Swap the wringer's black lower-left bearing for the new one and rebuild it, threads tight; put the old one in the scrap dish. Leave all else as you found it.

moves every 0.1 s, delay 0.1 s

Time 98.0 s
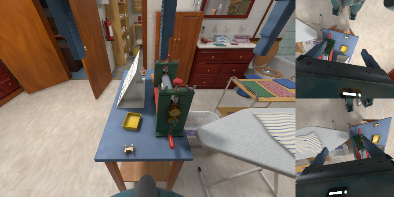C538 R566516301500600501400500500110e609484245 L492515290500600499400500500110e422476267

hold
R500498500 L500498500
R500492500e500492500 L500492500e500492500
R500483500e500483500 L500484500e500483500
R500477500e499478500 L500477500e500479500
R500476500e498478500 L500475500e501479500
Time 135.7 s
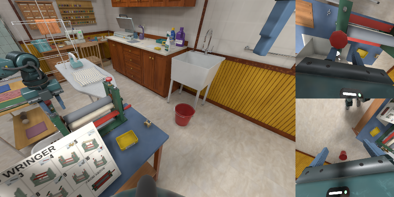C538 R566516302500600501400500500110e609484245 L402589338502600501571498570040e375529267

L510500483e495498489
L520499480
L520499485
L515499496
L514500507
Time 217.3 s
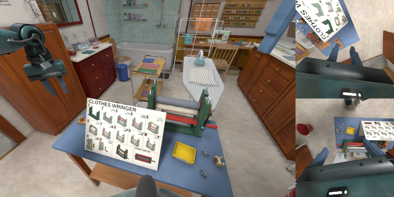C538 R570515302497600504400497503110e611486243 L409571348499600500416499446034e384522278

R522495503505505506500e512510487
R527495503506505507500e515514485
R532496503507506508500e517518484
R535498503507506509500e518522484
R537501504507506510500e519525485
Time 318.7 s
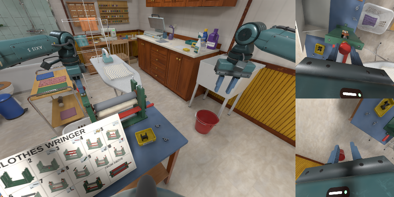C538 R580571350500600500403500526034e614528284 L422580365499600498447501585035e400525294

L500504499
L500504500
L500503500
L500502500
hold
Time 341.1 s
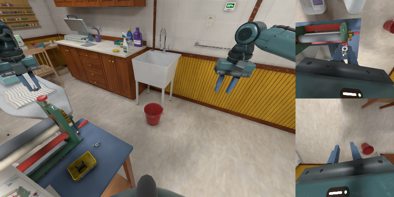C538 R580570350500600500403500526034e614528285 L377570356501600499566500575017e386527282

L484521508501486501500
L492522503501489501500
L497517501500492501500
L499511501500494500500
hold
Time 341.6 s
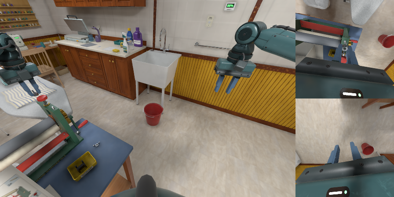C538 R580570350500600500403500526034e614528285 L372580358500600500550500587017e387531285

hold
L500500500
hold
L500500500
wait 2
L500501500
L499504500
L499505500
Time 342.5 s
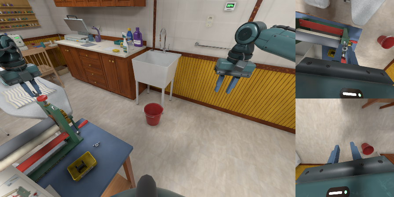C538 R580570350500600500403500526034e614528285 L372581358500600500549500587017e387531285

L499505500
L499505500
L500506500501500499500
L500506500
L499506500e500498501
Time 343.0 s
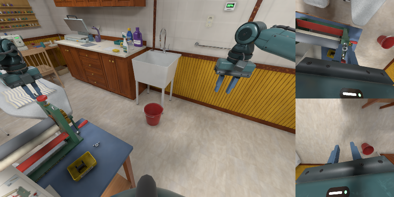C538 R580570350500600500403500526034e614528285 L371585358501600501549499587017e387533284

L500505500e500499501
L501505501e500501501
L500506500
L499506500
L500504500
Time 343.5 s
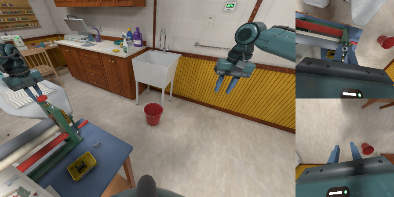C538 R580570350500600500403500526034e614528285 L371588358501600501549499587017e387533285

L500502500
hold
hold
L500500500
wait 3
L500500500500500500517
hold
hold
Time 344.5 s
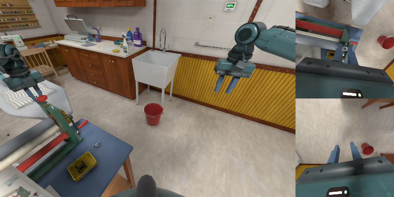C538 R580570350500600500403500526034e614528285 L371588358501600501549499587026e387533284

hold
L500500500500500500506
L504500494
L509501488
L508501486
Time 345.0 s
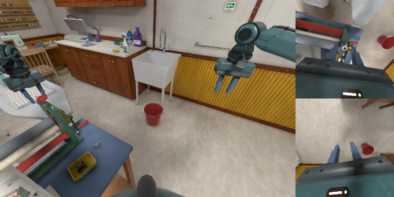C538 R580571350500600500403500526034e614528284 L373588357501600501549499587040e383533281

L504500487
L498500486
L492501483
L489501486
L487500493
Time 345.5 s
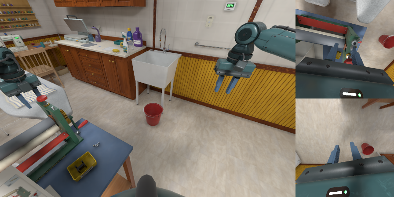C538 R580570350500600500403500526034e614528285 L371588348501600501549499587040e377533273

L481500504
L476500513
L481500515
L491500513
L502500515
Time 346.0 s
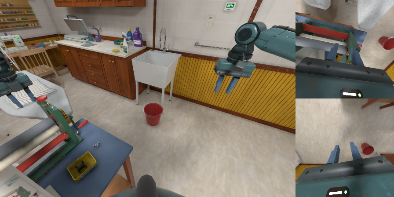C538 R580570350500600500403500526034e614528284 L362588353501600501549499587040e383534281

L509500517
L512500514
L513500507
L518500497
L524500488
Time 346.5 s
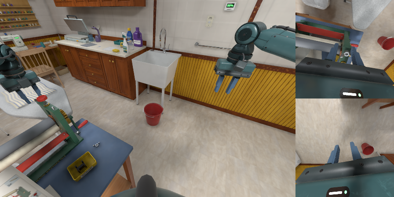C538 R580571350500600500403500526034e614528284 L368588358501600501549499587040e386534284

L519500485
L509500487
L498501485
L491501483
L488500486
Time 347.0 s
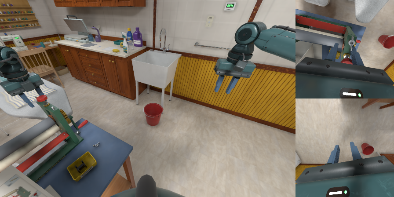C538 R579571350500600500403500526034e614528284 L373588350501600501549499587040e378533274

L487500493
L481500504
L476501512
L481501514
L492500513
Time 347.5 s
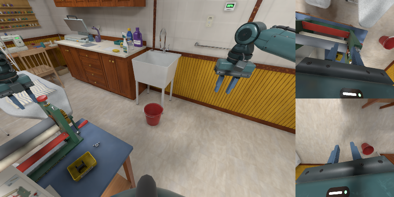C538 R580571350500600500403500526034e614528284 L363588352501600501549499587040e382534278

L502499515
L509499518
L512500514
L512500507
L518500497
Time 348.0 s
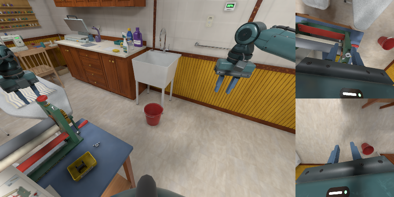C538 R579571350500600500403500526034e614528284 L366588358501600501549499587040e388535286

L525500488e481494478
L520500485e483494478
L509500486
L498501485
L491501483
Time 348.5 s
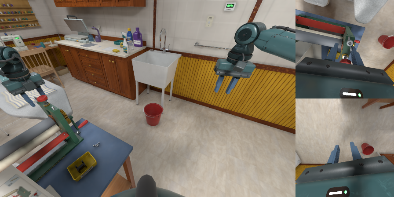C538 R579571350500600500403500526034e614528284 L374588352501600501549499587040e379533276

L488501486
L487500493
L481500504
L475500513
L481500514
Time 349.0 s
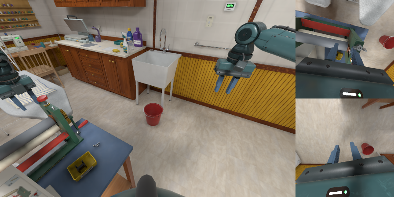C538 R579570350500600500403500526034e614528285 L366589349501600501549499587040e380534277

L491500513
L502500515
L508500518
L508500513
L504500505
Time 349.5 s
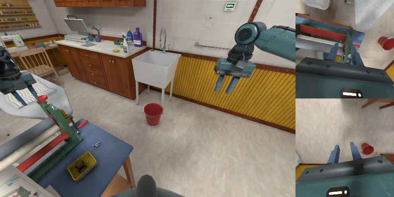C538 R580571350500600500403500526034e614528285 L364589358501600501549499587040e388535286

hold
hold
hold
hold
L505500502
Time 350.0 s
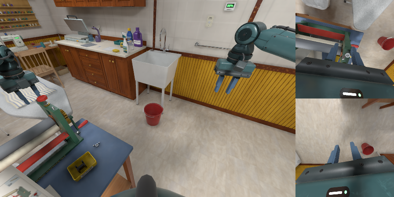C538 R580571350500600500403500526034e614528285 L365589358501600501549499587040e388535286

L511500502
L519500496
L524500488
L519500485
L508500486
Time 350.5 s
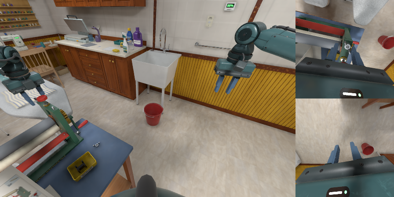C538 R580571350500600500403500526034e614528285 L374589354501600501549499587040e382533279

L497501485
L491501483
L488501486
L487501494
L480500505
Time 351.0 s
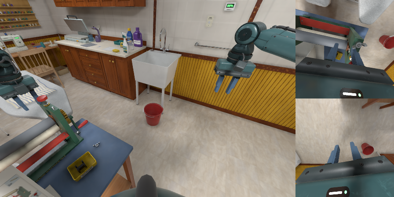C538 R580570350500600500403500526034e614528285 L369589348501600501549499587040e377534272

L475500513
L481500515
L493500513
L503499515
L509499518
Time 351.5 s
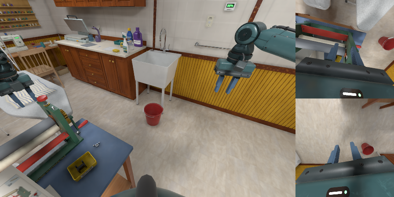C538 R580570350500600500403500526034e614528285 L363589355501600501549499587039e385535283

L512500514
L513500506
L519500495
L523500489500500500492e483494479
L512500495e494495492
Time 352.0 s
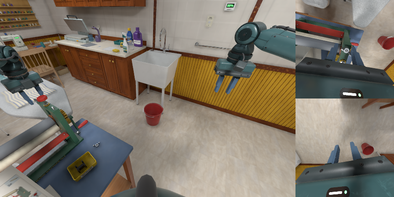C538 R580571350500600500403500526034e614529285 L373589356501600501549499587034e384534282

L497500505500500500485
L494500508
L498500505
L500500502
L501500501
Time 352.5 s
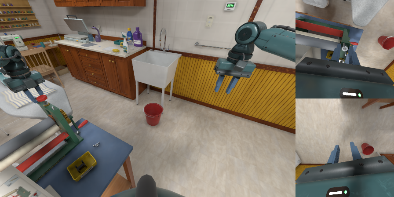C538 R580570350500600500403500526034e614528285 L371589358501600500549499587024e387533285

hold
L500500500500500500476
hold
hold
hold
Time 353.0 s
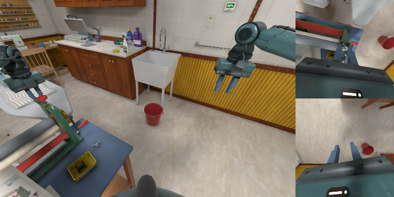C538 R580570350500600500403500526034e614528285 L371589358501600500549499587016e387533285

L500500501500501500500
L500500501500508500500
L500500501500516500500
L500500501500519500500
L500500501500519500500
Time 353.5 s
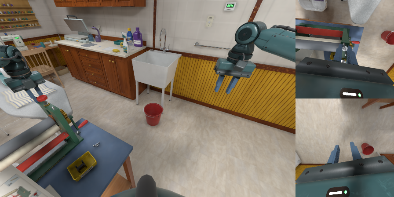C538 R580570350500600500403500526034e614528285 L371589359501600500565499576015e387534285

L500500501500519500500
L500500501500520500500
L500500501500520500500
L500500501500520500500
L500500501500520500500
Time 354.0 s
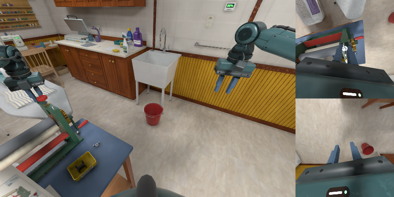C538 R580570350500600500403500526034e614528285 L371589359501600501589499545016e387534285

L500500501500519500500
L500500501500515500500
L500500501500511500500
L500500500500509500500
L500500500500508500500
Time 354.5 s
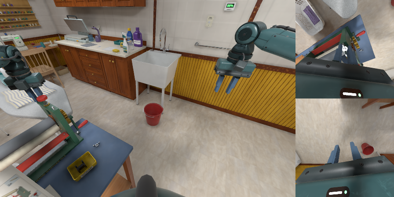C538 R580570350500600500403500526034e614528285 L371589359501600501597499526016e387534285

L500500500500508500500
L500500500500508500500
L500500501500508501500
L500500501500508501500
L500500501500509500500
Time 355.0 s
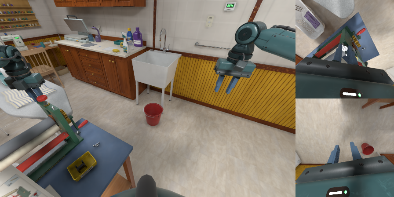C538 R580570350500600500403500526034e614528285 L371589359501600501599499514016e387534285

L500500500500500500500
hold
hold
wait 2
L500500500500500500514
hold
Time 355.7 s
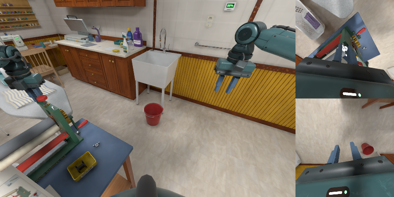C538 R580570350500600500403500526034e614528285 L371589359501600501599499516016e386534285

hold
hold
hold
L500493500
L500481500
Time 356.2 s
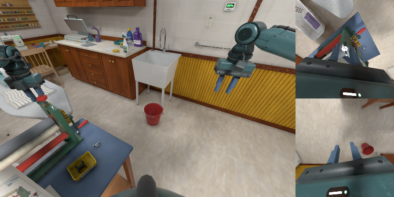C538 R580570350500600500403500526034e614528285 L371589358501600501599499516030e387534285

L504472499500502500500
L510469497500506500500
L520473494500509500500
L532479490500511500500
L542489486499512500500
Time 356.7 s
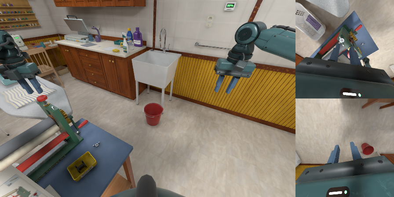C538 R580570350500600500403500526034e614528285 L378574357501600501600499505030e384528281

L548499484499513500500
L548510485500513500500
L546520485500513500500
L543529486499514499500e497506497
L539535488499514499500
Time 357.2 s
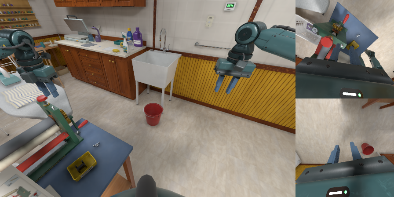C538 R580570350500600500403500526034e614528285 L403578348500600500598500480030e380529276

L534540489500513499500
L529544490500513500500
L524546491500514500500
L521547493500514499500
L518549495500513500500
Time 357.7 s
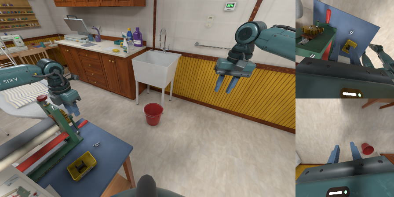C538 R580570350500600500403500526034e614528285 L421604342500600500588500453030e381537279

L515551495500513500500e507515510
L511552496500514500500e509515511
L508551497500514500500
L506552497500513500500
L504552499500513500500
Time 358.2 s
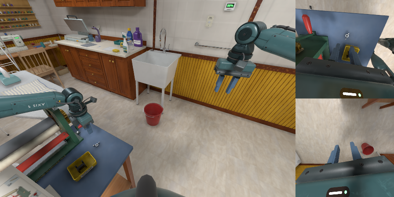C538 R580570350500600500403500526034e614528285 L427633340500600500573500432030e386547285

L503547499500512500500
L501537499501510500500
L500523500501506500500
hold
L500501500
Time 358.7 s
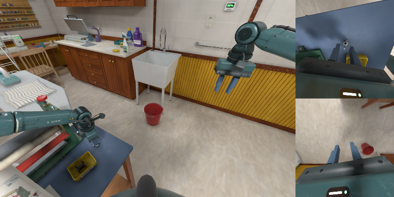C538 R580570350500600500403500526034e614528285 L428650340500600500562500422030e391556287

L500499500500500500500
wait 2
L500501500
L501509499
L503517498500501500500
L502518499
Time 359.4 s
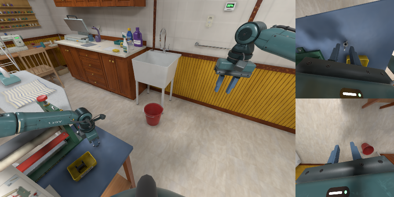C538 R580570350500600500403500526034e614528285 L428654339500600500562500421030e392558288

L501515500
L500508500
hold
hold
L500500500500500500480
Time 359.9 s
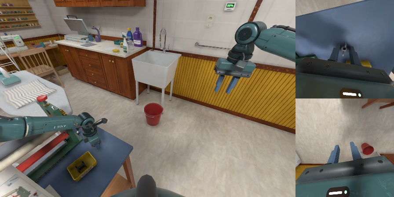C538 R580570350500600500403500526034e614528285 L429658339500600500562500421030e393560288

hold
hold
hold
hold
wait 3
L500489500500496500500
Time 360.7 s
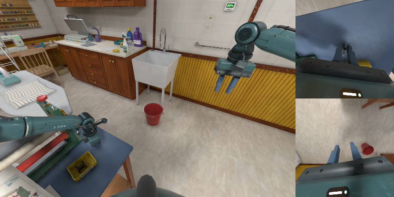C538 R580570350500600500403500526034e614528285 L429658339500600500562500421017e393560288

L500476500500490500500
L499463501500481499500e489479495
L497454501500474499500
L496450500500470500500
L494449501500469500500
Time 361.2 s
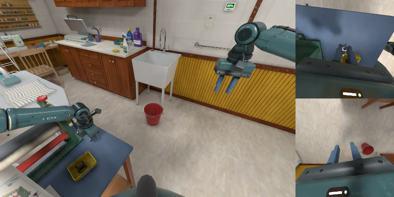C538 R580571350500600500403500526034e614528285 L427637339500600500587500451017e387550285

L492450501500469500500
L491450501500469500500
Re500501500 L489450502500469500500e492479490
L486452503499469500500
L483453503500469500500
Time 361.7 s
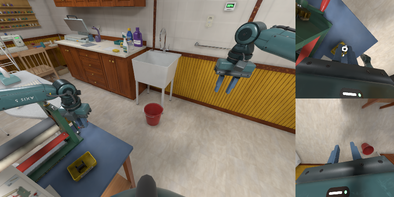C538 R580570350500600500403500526034e614528285 L421609340500600500600500508017e381538278

L481453503500469500500
L478454503500469500500
L475455504500469500500
L471458505500469500500
L469464505500471500500
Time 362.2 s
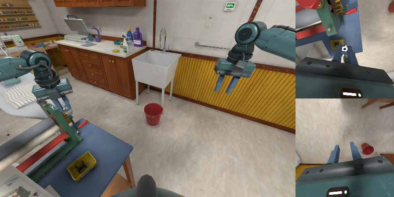C538 R580570350500600500403500526034e614528285 L407582343501600500574499567017e378532273

L470476504500476501500e499490496
L475488504500482501500
L483500503500487500500
L490508502500490500500
L495510501500493501500
